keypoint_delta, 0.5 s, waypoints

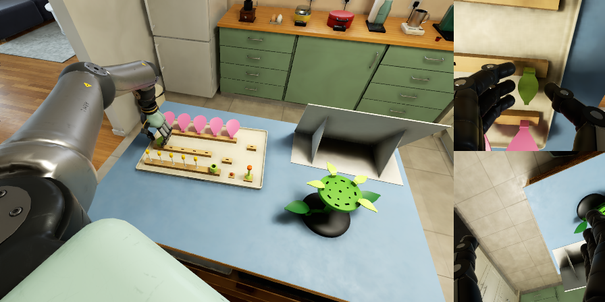R 539 234 54, 0 100 0, -83 0 55, 126, tips 0 -75 145, 23 74 147, 0 74 147, -23 74 147. L -289 664 671, -1 100 -1, -98 -1 18, 34, tips 0 27 145, 23 -25 147, 0 -25 147, -23 -25 146. Base. Head 34 48. Camera 716, 0 74 67, 100 0 0

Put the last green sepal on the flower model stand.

R500500500500500500500500500 L500504500507501499493500501t500496500i500505500m500505500r500504500 B500500500 E500500
